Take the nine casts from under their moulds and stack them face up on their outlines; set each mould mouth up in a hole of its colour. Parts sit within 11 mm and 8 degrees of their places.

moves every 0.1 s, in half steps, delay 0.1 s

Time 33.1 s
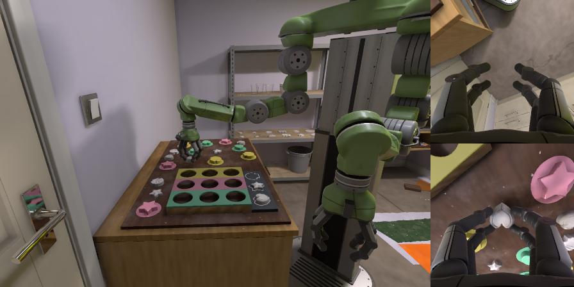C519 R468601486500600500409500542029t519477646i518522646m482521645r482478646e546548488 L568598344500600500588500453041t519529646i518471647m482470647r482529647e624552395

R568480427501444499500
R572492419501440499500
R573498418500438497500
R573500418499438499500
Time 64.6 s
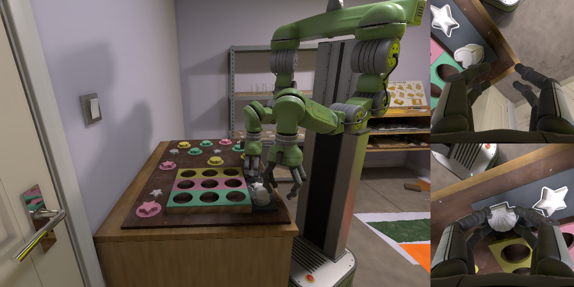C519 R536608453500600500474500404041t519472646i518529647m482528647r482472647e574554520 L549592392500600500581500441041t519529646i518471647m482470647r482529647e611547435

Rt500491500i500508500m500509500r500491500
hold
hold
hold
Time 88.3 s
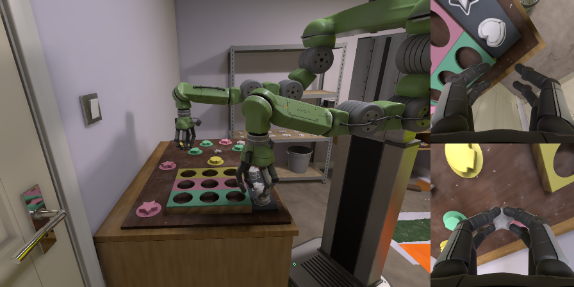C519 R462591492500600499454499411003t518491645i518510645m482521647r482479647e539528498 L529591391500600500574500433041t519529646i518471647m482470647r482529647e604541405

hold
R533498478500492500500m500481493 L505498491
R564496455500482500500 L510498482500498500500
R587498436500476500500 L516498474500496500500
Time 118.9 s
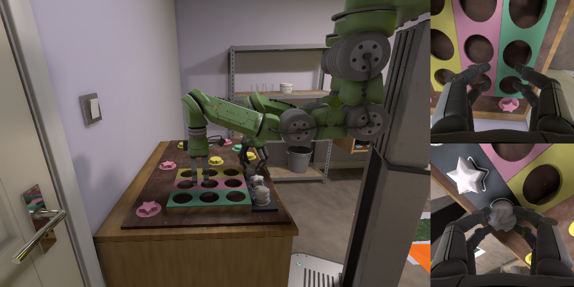C519 R536600453500600500417500556038t519472647i518527647m482527646r482475646e606552481 L485591414500600500513500401041t519529646i518471647m482470647r482529647e559546404

Rt500497500i500503500m500503500r500497500
Rt500492500i500509500m500509500r500490500
Rt500487500i500513500m500514500r500485500
Ri500512500m500511500
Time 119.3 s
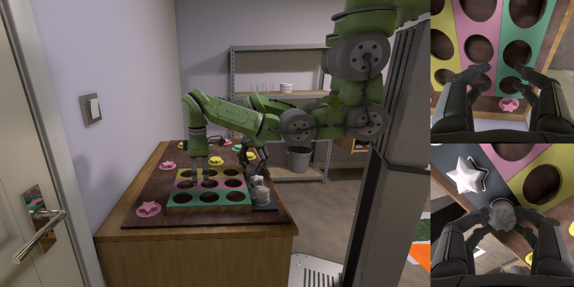C519 R536600453500600500417500556050t519466647i518533647m482533646r482469646e606552481 L485592414500600500513500401041t519529646i518471647m482470647r482529647e559546404

Rr500492500
hold
hold
R504480504m500501500
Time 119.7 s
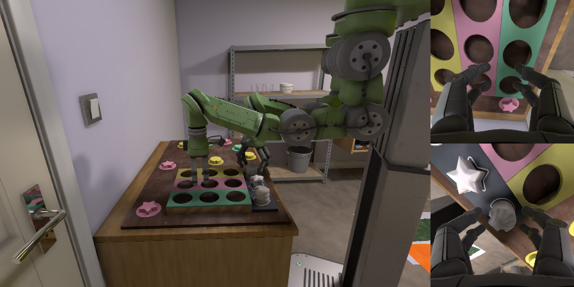C519 R536600453500600500417500556068t519458647i518542647m482542646r482458646e606552481 L485591414500600500513500401041t519529646i518471647m482470647r482529647e559546404

R503446508
R503430532501498501500e499476507
R505442569501494501500e505490518
R508466599500492500500e514502529
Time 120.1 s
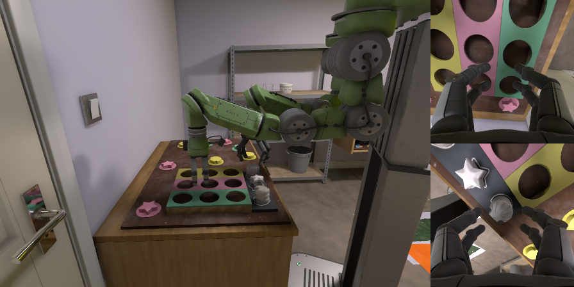C519 R536590457499600500417499555068t519458647i518542647m482542646r482458646e607548483 L485592414500600501513500401041t519529646i518471647m482470647r482529647e559546404

R508484611500492500500e517506532
R508496614501492499500e513510528 L503498503
R508500614501492499500e511506526
R508500614501492499500e507506525 Le499498501
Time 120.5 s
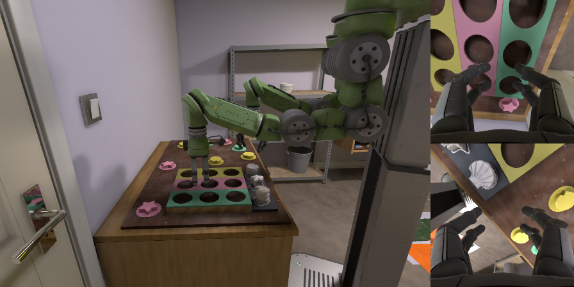C519 R537587480499600500414500550068t519458647i518542647m482542646r482458646e610550489 L485591414500600500513500401041t519529646i518471647m482470647r482529647e559546404

R506500613503490500500
R505508612503490500500
R506522607501492501500
R508544585500494500500e502520515
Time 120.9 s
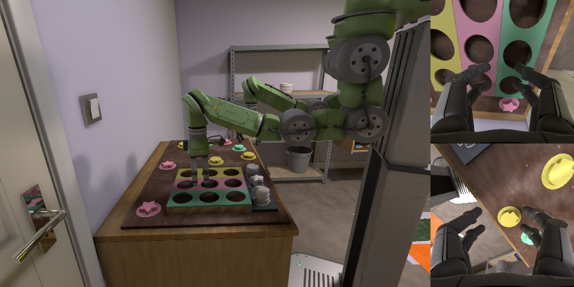C519 R538588503500600500410500544068t519458647i518542647m482542646r482458646e610553494 L485591414500600501513500401041t519529646i518471647m482470647r482529647e559546404

R506564548
R502560518503498500500
R502536504
R501512499
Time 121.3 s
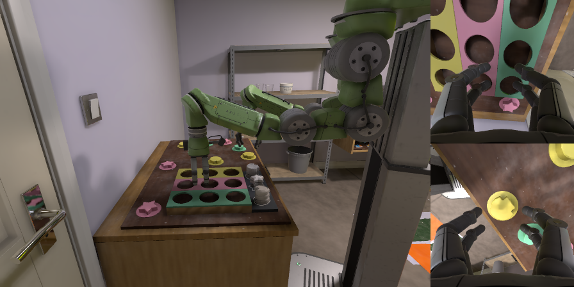C519 R539599512500600500409500542068t519458647i518542647m482542646r482458646e611558495 L485591414500600500513500401041t519529646i518471647m482470647r482529647e559546404

hold
R501500499
hold
hold
hold
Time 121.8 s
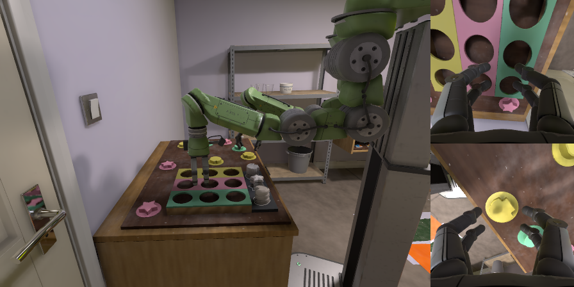C519 R539600512500600500409499542068t519458647i518542647m482542646r482458646e611558495 L485591414500600500513500401041t519529646i518471647m482470647r482529647e559546404

R501518499500502500500
R500534497500504500500
R501540499
R501536499500502500500
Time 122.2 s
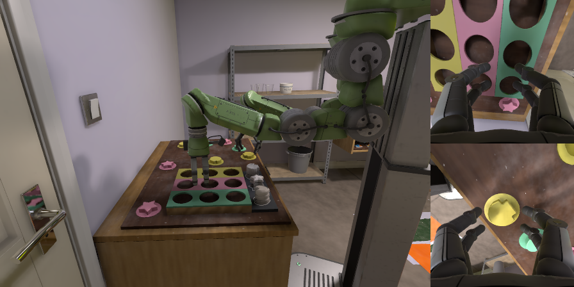C519 R538606512500600500410500544068t519458647i518542647m482542646r482458646e612561495 L485591414500600500513500401041t519529646i518471647m482470647r482529647e559546404

R503528500
R503518500
hold
hold
